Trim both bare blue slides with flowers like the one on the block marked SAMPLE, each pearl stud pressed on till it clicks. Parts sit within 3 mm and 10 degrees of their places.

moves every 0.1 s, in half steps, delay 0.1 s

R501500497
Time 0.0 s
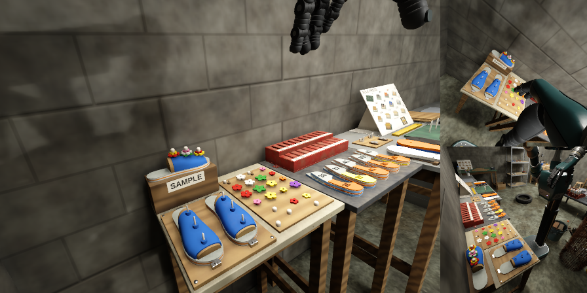C518 R535490310500600500457500590096t515488623i521606624m504606625r487607622l472604602e597437352

B500504500
B502513500
B504527500
B505540500
B506549500
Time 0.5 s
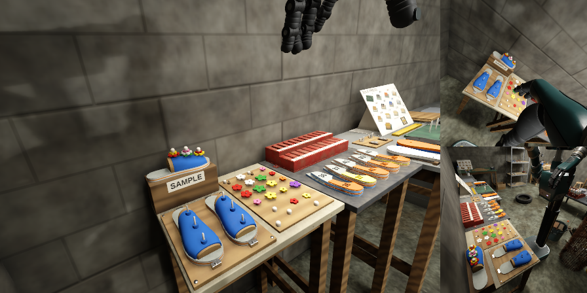C518 R531489309500600500457500590096t515488623i521606624m504606625r487607622l472604602e592437351

B507553500
B507554500
B506550500
B505542500
B504531501
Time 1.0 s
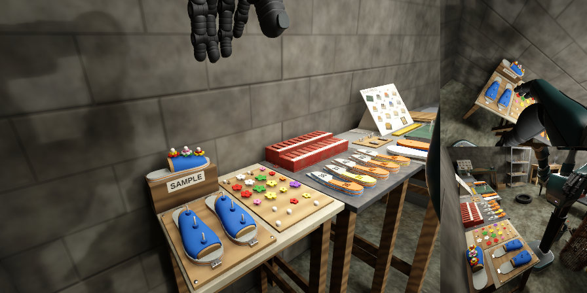C518 R502490299501600500457500590096t515488623i521606624m504606625r487607622l472604602e567437343

B502518500
hold
hold
hold
hold
